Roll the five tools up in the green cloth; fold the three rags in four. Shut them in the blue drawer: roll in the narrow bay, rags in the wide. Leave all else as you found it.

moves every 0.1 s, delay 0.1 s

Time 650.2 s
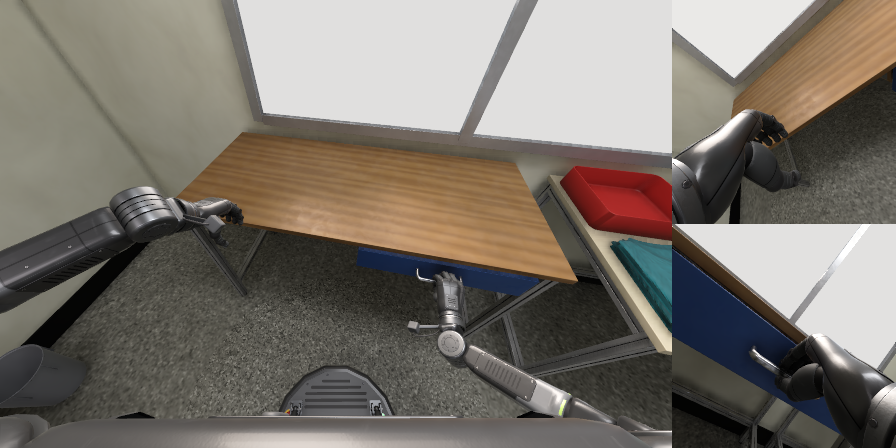C549 R586670333517567572514426566000t515541623i521553625m504554624r488558621l472556609e614611233 L434611339502600508479508403056t515489625i521418625m504417626r487417621l473415609e371568257 E500549

R503499507
R503499507
R502498506
R503498506
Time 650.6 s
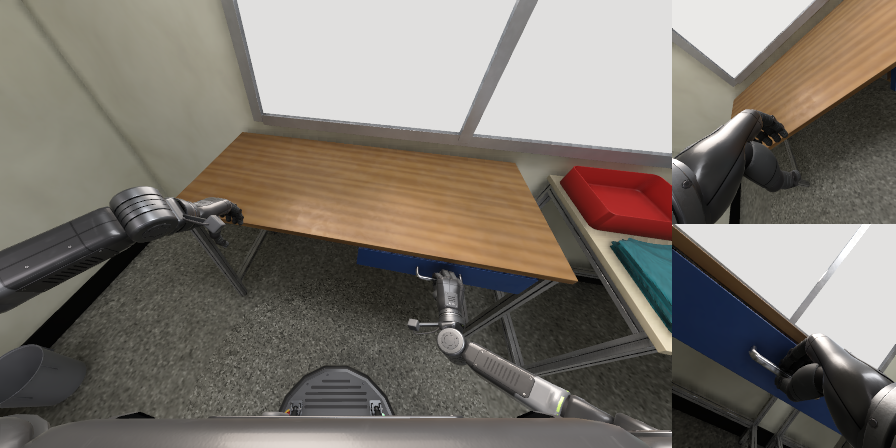C549 R586670335517567572514426566000t515541623i521553625m504554624r488558621l472556609e614611234 L434611339502600508479508403056t515489625i521418625m504417626r487417621l473415609e371568257 E500549

R503498506
R503499507
R503499507
R503498507
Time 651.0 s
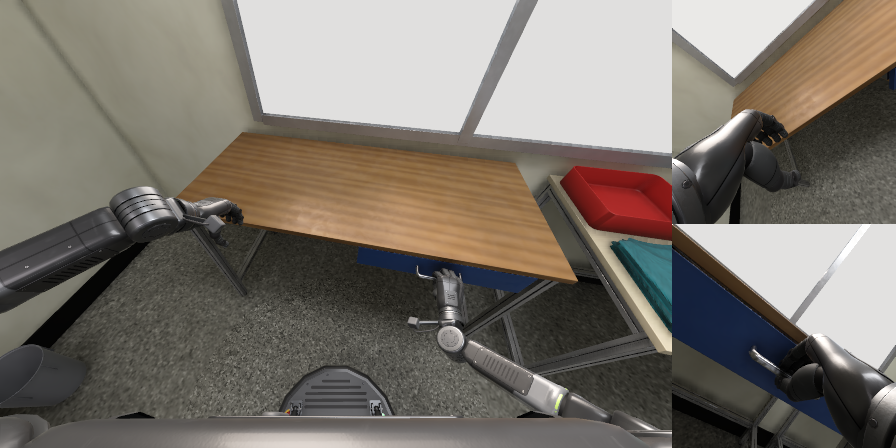C549 R586670336517567572514426566000t515541623i521553624m504553624r488558620l472556609e614611234 L434611339502600508479509403056t515489625i521418625m504417626r487417621l473415609e371568257 E500549

R503498508
R503498508i499490495
R503497508
Ri499490496m500499500l501497499
